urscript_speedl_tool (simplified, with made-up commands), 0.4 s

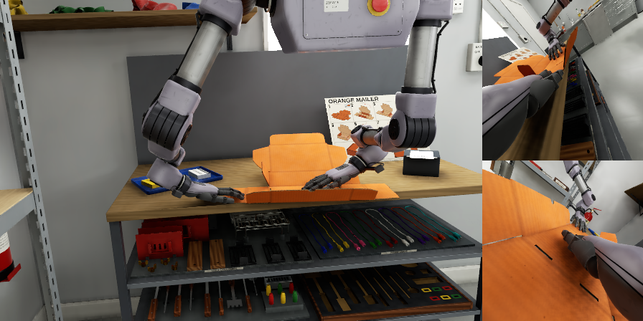R 282 449 1223, -26 96 -8, -95 -27 -16, 28, tips 56 104 74, 30 143 97, 5 151 104, -20 142 100, -44 122 85. L -102 458 1159, 24 96 10, -89 26 -37, 32, tips 55 -104 74, 31 -145 92, 5 -156 95, -20 -148 94, -44 -122 85. Base. Camera 1214, -1 23 97, 100 4 0

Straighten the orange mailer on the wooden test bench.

right: speedl(in_tool([0.006, 0.001, 0.000, 0.00, -0.01, 0.02]), a=5)
right: rq_move(220)
right: set_thumb([0.000, 0.000, 0.000])
right: set_index([0.000, 0.001, -0.001])
right: set_middle([0.000, 0.005, -0.002])
right: set_ring([-0.003, 0.009, -0.005])
right: set_little([0.000, 0.000, 0.000])
left: speedl(in_tool([0.032, 0.006, -0.002, 0.00, -0.03, -0.08]), a=5)
left: rq_move(209)
left: set_thumb([0.000, 0.000, 0.000])
left: set_index([0.000, 0.000, 0.005])
left: set_middle([0.000, 0.003, 0.006])
left: set_ring([-0.001, -0.005, -0.010])
left: set_little([0.000, 0.000, 0.000])
set_base([0.000, 0.000, 0.000])
